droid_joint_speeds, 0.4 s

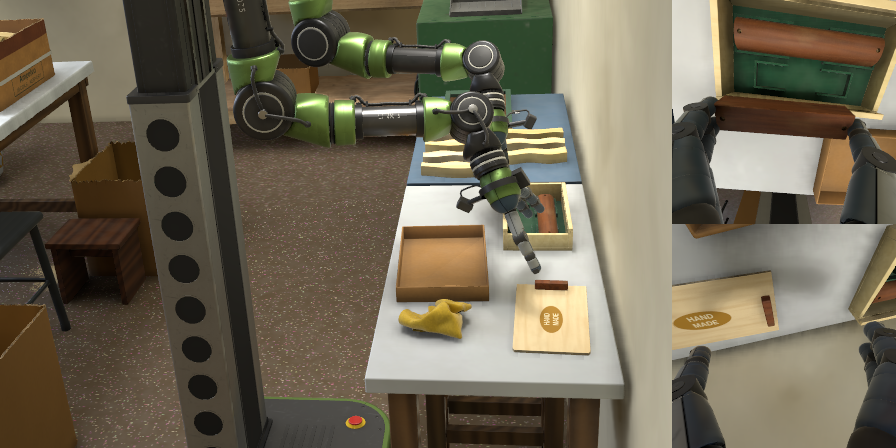R joints -8 -2 90 -38 -72 -62, 550 -216 97, 49 12 -86, 2 99 15, 126, tips 0 -86 139, 12 85 140, -12 85 140. L joints -12 2 87 39 -74 95, 496 66 86, 14 0 -99, 2 -100 0, 126, tips 0 77 144, 12 -73 146, -12 -74 146. Torso joints 804. Base. Camera 478 -1714 826, -16 89 -42, 99 14 -7

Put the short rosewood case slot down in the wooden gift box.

[-0.04, 0.11, -0.19, -0.17, -0.04, 0.07, 0.00, 0.000, 0.000, 0.000, 0.000, 0.000, 0.000, 0.000, 0.000, 0.000, -0.05, 0.10, -0.32, 0.08, 0.31, -0.25, 0.06, 0.000, 0.000, 0.000, 0.000, 0.000, 0.000, 0.000, 0.000, 0.000, 0.000, 0.000, 0.000, 0.000]
